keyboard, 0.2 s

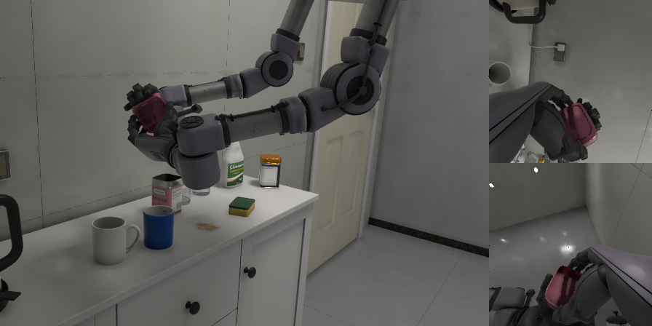R -188 162 1035, 20 17 -97, -55 -80 -25, 75, tips 15 3 125, 25 92 126, 5 93 125, -15 92 122, -36 87 109. L -193 166 1018, -13 -55 83, 85 -49 -19, 75, tips 14 -4 125, 25 -93 126, 5 -93 125, -15 -92 122, -37 -88 109. Base. Camera 530, 1 25 97, 100 -6 0

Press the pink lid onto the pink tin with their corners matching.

R> x13 thumb -5 -50 15 index 2 29 3 middle 0 17 3 ring 1 7 0 L> x15
